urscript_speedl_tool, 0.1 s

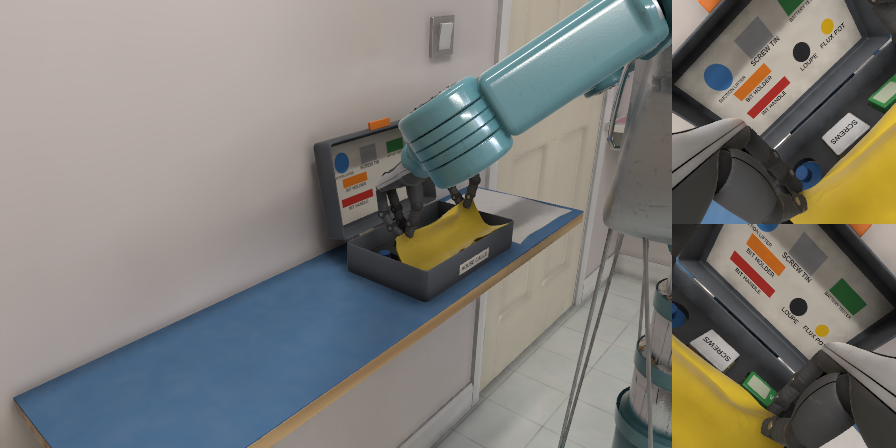R 237 395 1062, 6 100 -5, -72 8 69, 0, tips 16 29 124, 20 44 123, 5 44 124. L 104 394 924, 6 100 -5, 72 -8 -69, 0, tips 16 -29 124, 21 -43 123, 5 -42 123. Base. Camera 488, -1 38 92, 100 3 0

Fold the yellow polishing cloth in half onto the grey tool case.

speedl(in_tool([-0.001, 0.105, 0.069, -0.33, -0.03, 0.00]), a=5) # right
rq_move(255) # right
set_thumb([0.000, 0.000, 0.000]) # right
set_index([0.000, 0.000, 0.000]) # right
set_middle([0.000, 0.000, 0.000]) # right
speedl(in_tool([0.002, -0.103, 0.073, 0.36, 0.00, 0.00]), a=5) # left
rq_move(255) # left
set_thumb([0.000, 0.000, 0.000]) # left
set_index([0.000, 0.000, 0.000]) # left
set_middle([0.000, 0.000, 0.000]) # left
set_base([0.000, 0.000, 0.00])
